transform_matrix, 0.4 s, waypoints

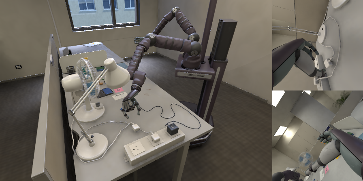R 566 -42 350, -4 99 13, 100 3 9, 114, tips 15 -24 137, 21 109 141, 4 109 141, -13 110 136, -28 111 118. L 374 796 92, -41 50 -76, -66 -74 -13, 38, tips 15 -4 139, 16 -79 141, 7 -35 80, -9 -32 70, -22 -32 63. Camera 133 1408 666, 28 -80 -52, -95 -31 -3
right matrix: -0.087 0.995 -0.039 0.566 -0.134 0.027 0.991 -0.042 0.987 0.092 0.131 0.350; gripper: 0.114; thumb: 0.015 -0.024 0.137; index: 0.021 0.109 0.141; middle: 0.004 0.109 0.141; ring: -0.013 0.110 0.136; little: -0.028 0.111 0.118
left matrix: 0.630 -0.658 -0.412 0.374 -0.445 -0.741 0.503 0.796 -0.636 -0.133 -0.760 0.092; gripper: 0.038; thumb: 0.015 -0.004 0.139; index: 0.016 -0.079 0.141; middle: 0.007 -0.035 0.080; ring: -0.009 -0.032 0.070; little: -0.022 -0.032 0.063

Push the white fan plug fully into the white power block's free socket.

right matrix: -0.088 0.995 -0.039 0.565 -0.135 0.027 0.990 -0.042 0.987 0.092 0.132 0.350
left matrix: 0.631 -0.658 -0.411 0.369 -0.445 -0.741 0.503 0.801 -0.636 -0.134 -0.760 0.084; gripper: 0.034; thumb: 0.015 -0.007 0.139; index: 0.016 -0.074 0.141; ring: -0.009 -0.033 0.070
